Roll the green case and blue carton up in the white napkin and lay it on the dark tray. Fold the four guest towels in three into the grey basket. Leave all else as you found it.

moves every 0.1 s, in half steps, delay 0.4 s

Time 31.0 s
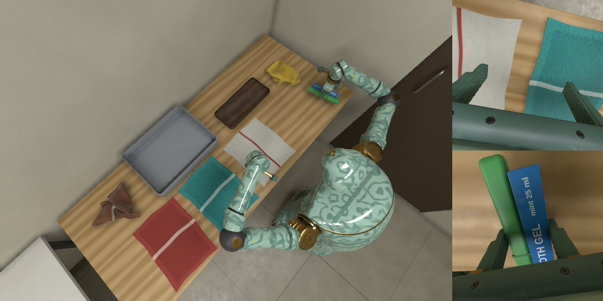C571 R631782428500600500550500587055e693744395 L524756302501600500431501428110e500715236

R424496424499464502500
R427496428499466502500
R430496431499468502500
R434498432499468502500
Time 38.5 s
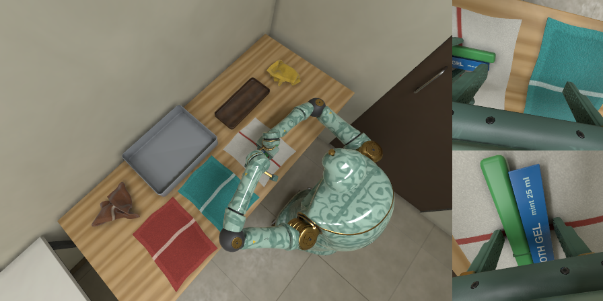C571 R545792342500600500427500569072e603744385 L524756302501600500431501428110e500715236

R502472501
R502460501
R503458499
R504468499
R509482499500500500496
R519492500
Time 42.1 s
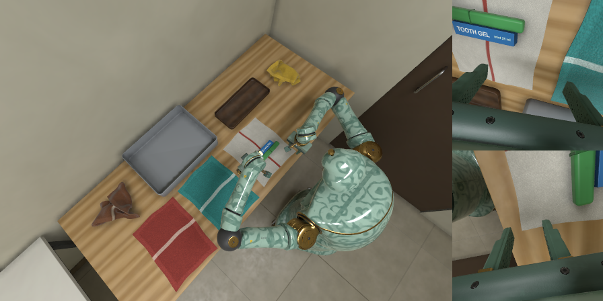C571 R582782344500600500427500569042e627742400 L518760322496594535425520437110e498721236

L490458568553528530500e493528489
L498452565554532535500e492532491
L505444556556534540500e494532492
L517438545557538546500e494534487
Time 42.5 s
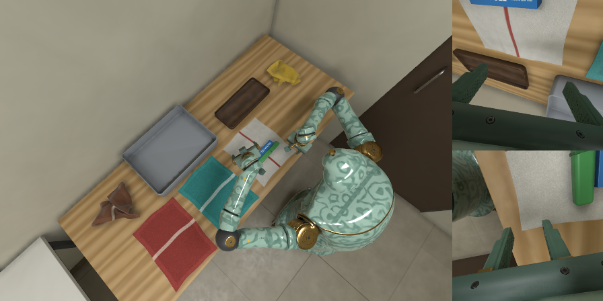C571 R582782344500600500427500569042e627741400 L513757337492577563415527455110e496726235

L529434535557540550500e494532485
L541436522556542554500e496532488
L555442505555544558500e496534486
L568450491555546562500e497534489
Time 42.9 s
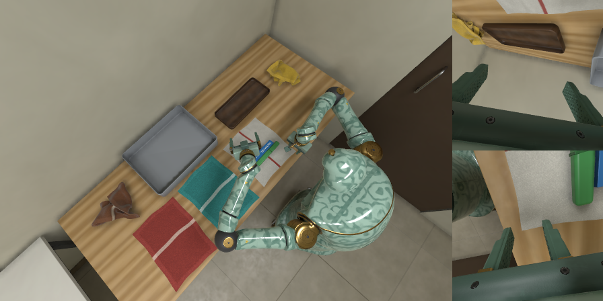C571 R582782344500600500427500569042e627741400 L513747350493546589402514485110e495731234

L581462476554548566500
L593480461552550567500
L600498446549552569500
L606518434547554568500e501530492
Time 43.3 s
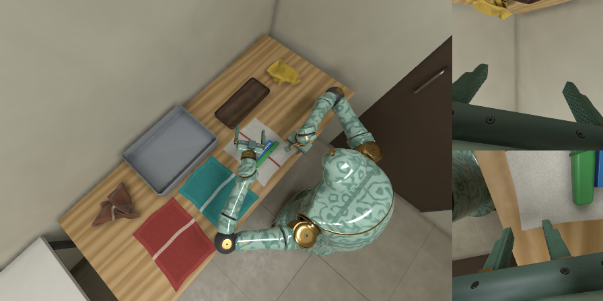C571 R582782344500600500427500569042e627741400 L522734354511509599404474513110e494738232

L607538424545556569500e501528492
L600556415540558570500e501522492
L592568406538560569500e501514496
L580576402536562571500e499508502
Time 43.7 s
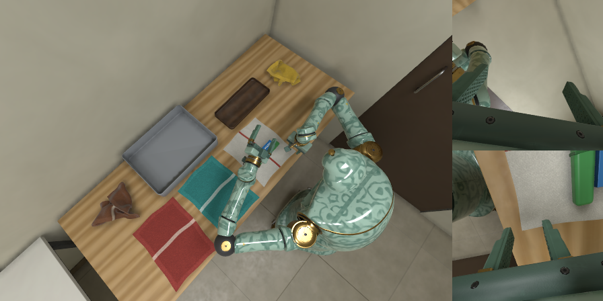C571 R582782344500600500427500569042e627741400 L541731345546489588437426524110e494743230

L563582403533564572500e499502508
L543584407533564574500e498496512
L522580413531562573500e498492514
L500578422527558572500e498486518
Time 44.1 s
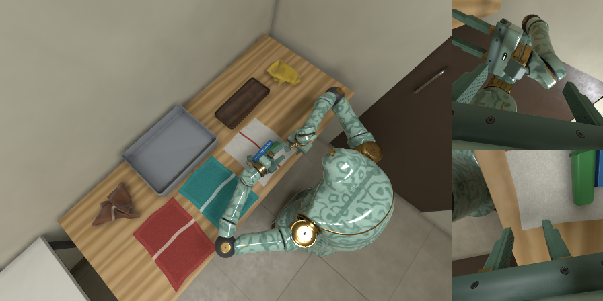C571 R582782344500600500427500569042e627741400 L561744328580500560491401513110e494748228

L479570436523554571500e498480518
L462560448521552570500e499478523
L449548458517546569500e500478525
L440536470512540565500e499476523
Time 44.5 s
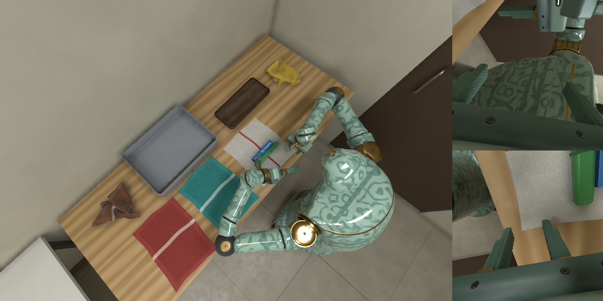C571 R582782344500600500427500569042e627741400 L569761310589537526542411483110e494748229

L435524479509534562500e499474523
L435512485507528557500e500474519
L436504490504522552500e501478517
L441496493502518545500e501476515
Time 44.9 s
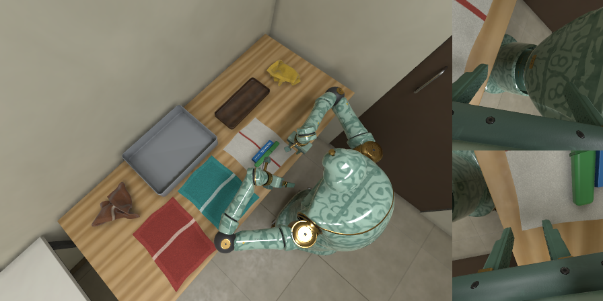C571 R582782344500600500427500569042e627741400 L561773299567574506568443453110e493744232

L447492493501514540500e502478513
L453488495501510536500e501484511
L461484498503508530500e501486509
L469484498503504524500e502488507
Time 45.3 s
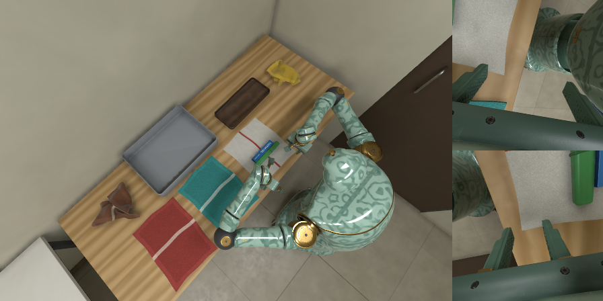C571 R582782344500600500427500569042e627741400 L547776296534594500574473438110e493740236

L475488498499502521500e501488509
L482488498499502516500e501490509
L488490498501502511500e501492503
L494494500500500506500e499496502
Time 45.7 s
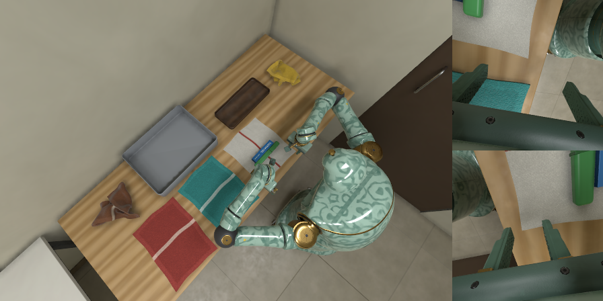C571 R582782344500600500427500569042e627741400 L538773296511599500573492432110e494736238

Le499500504
L500498500
hold
hold
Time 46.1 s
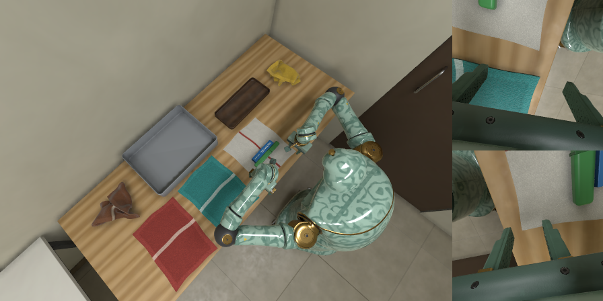C571 R582782344500600500427500569042e627741400 L534771295501600500573499432110e494734239

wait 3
L503498499
hold
hold
L509508505502502501488
L519518513502502501465
L527528519500500500500
L532534525500500500477
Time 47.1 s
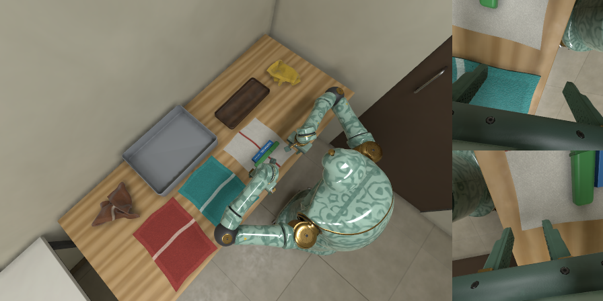C571 R582782344500600500427500569042e627741400 L534771296500600500573500432110e494734239

L536538526
L536538526500500500490
L529530520
L520520515
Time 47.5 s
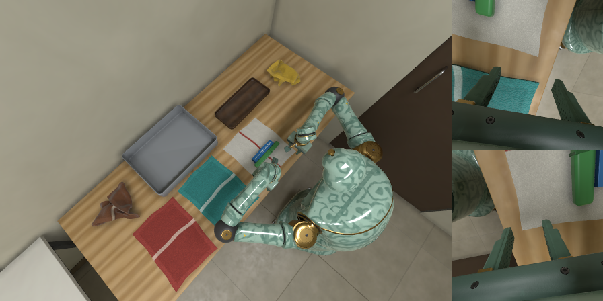C571 R582782344500600500427500569042e627741400 L537775298500600500573500431075e494736244

L510508508502500501500
L504502501
hold
hold
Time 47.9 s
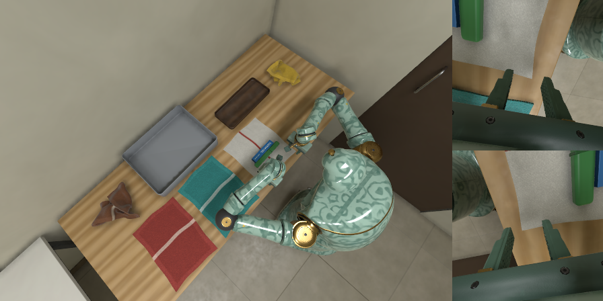C571 R582782344500600500427500569042e627741400 L544782303500600499573499431042e494740254

R503512497 L500510500
R504526495 L500522500
R504538495 L500530500
R502540494 L499532502
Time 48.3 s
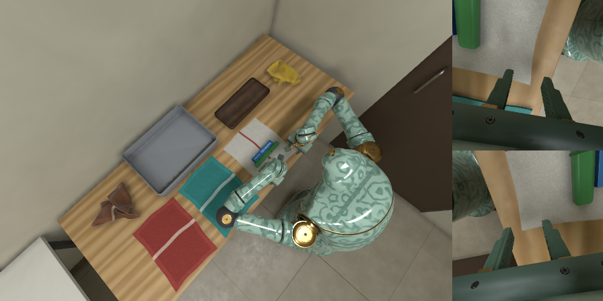C571 R582782344500600500427500569042e627741400 L545784304500600500573500431042e495741256

R504532495 L500526500
R501522496 L502520501
R501514498 L502514501
R500510500 L503512499
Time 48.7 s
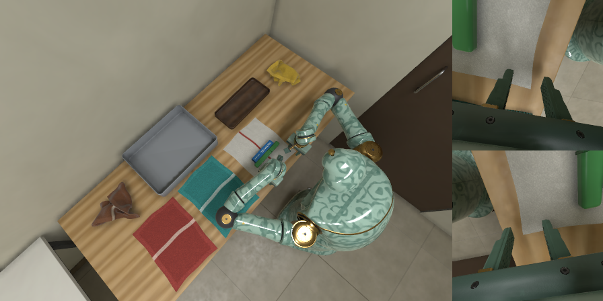C571 R583787344500600500427500569042e627744400 L545788305500600500573500432042e494744256

R502506501 L501506498
hold
hold
R500506500498500499495 L498504499498500499496
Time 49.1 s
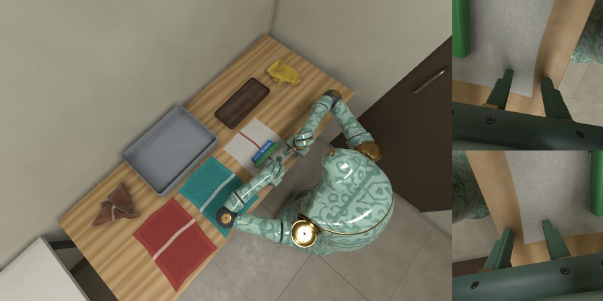C571 R583793343500600500427500569042e626748400 L545793305500600500573500432042e494747256

R500506500498500499490 L498504499498500499491
R499506502 L498504499
R499506502499500497496 L500504500500500500495
hold
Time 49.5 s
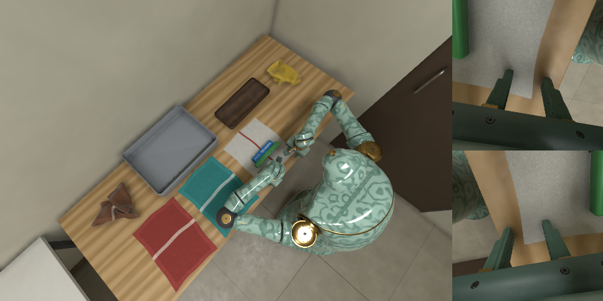C571 R583793343499600500427499569042e627748400 L545793305500600500573501432042e494747256

R500506500501500498495 L498504499498500499495
R499506502500500500500 L497504501
R499506502498500499495 L497504501498500499496
hold
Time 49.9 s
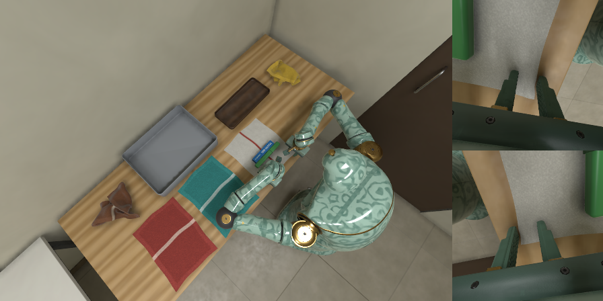C571 R582793343499600500427499568028e627748400 L545793305499600501573501432028e494747255

hold
R499506502
hold
hold
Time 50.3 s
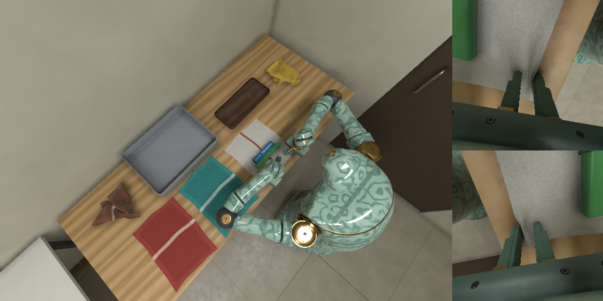C571 R582793344499600500427499568018e627748400 L544793305500600500573500432019e494747255

hold
R499506502500500500496 L497504501500500500495
R499506502500500500491 L497504503500500500491
R497504503 L497504503498500499500
R499504504499500497497 L497504501498500499497
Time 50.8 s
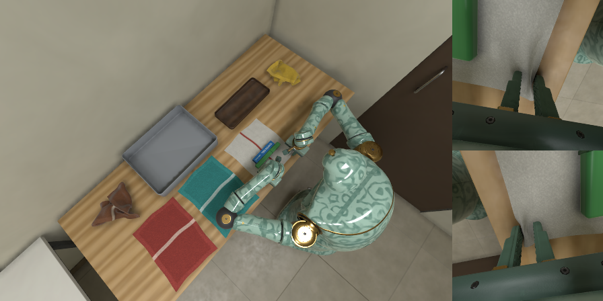C571 R582793344499600500427499569018e627748400 L545793305500600500573500432019e494747255

R497504503 L497504503
R499504504500500500500 L497504503
R497504503 L497504503
L495504503
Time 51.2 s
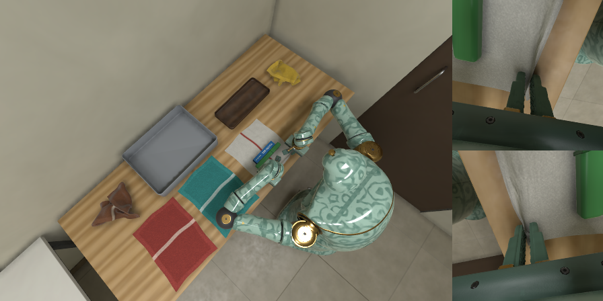C571 R581793344499600500427499569002e627748400 L544793306500600500573500432004e494747255

hold
R499504502
hold
hold
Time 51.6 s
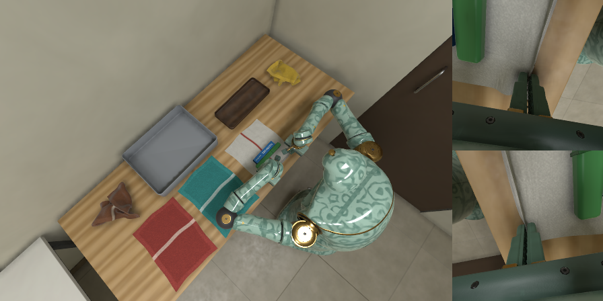C571 R581793345499600500427499568002e627748400 L544793307500600500573500432004e494747255

R499496502499500497500 L500496500498500499500
R499488504 L497486501496500499500
R496476505497500497500 L497474503495500496495
R496466505494500494500 L494466504494500494500
R491466508492500491500 L491466508492500491500
R488468511491500489500 L488468511490500491500
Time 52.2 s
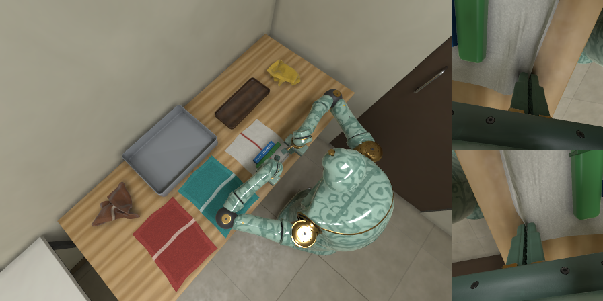C571 R581792345500600499427501569002e627748400 L543793307501600500573499431003e494747255

R486472512489500488500 L487470513489500490500
R484476516489500488500 L487474513489500488500
R481480519489500488500 L487480515489498488500
R479482518489500488500 L485482514489500488500
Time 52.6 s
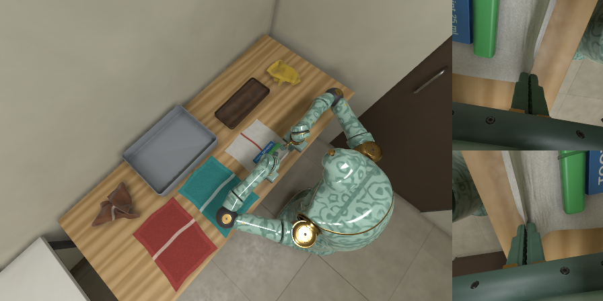C571 R579786346505600495427507568002e627744400 L541786308506600495572492432002e494743256

R479486520489500488500 L484486516487500487500
R479490520489500488500 L482490517487500487500
R478494522488500486500 L479492520487500487500
R478494522488500486500 L476494522487500487500
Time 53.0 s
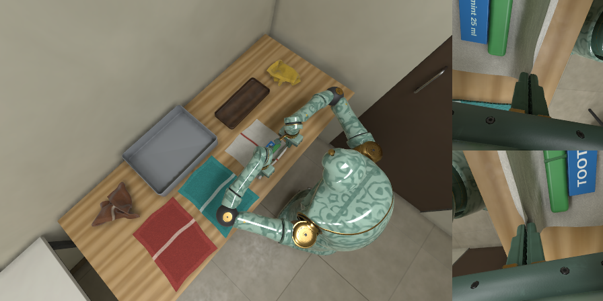C571 R576781350514598486428520567002e626741399 L538781311514598487572481433002e495740257

R479498520488500486500 L476498522486498485500
R479502520488500486500 L479502520486498485500
R479508520486500485500 L479506520486500485500
R479512518486500485500 L481512519487500487500
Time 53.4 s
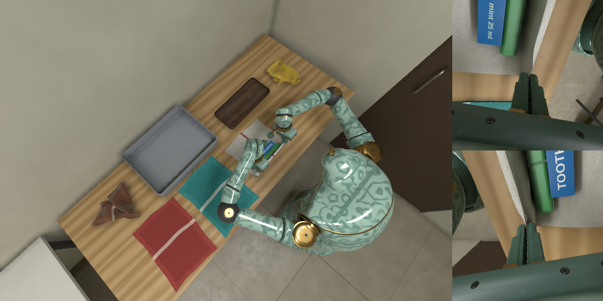C571 R571779355524595477431533565002e623739398 L534779315524595478569467435002e496738261

R482518517487500487500 L484516518487500487500
R484520516489500488500 L485520514487500487500
R490518511493500489500 L488518511490500491500
R494514506496500494500 L494514506494500494500
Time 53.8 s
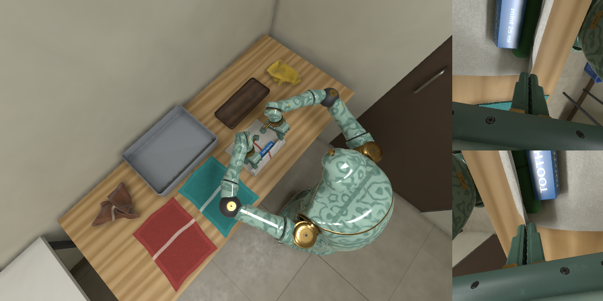C571 R566780359534589468435546560002e618737395 L529780320534588468564453439002e498736266

R497506501497500497500
L500500500
hold
hold
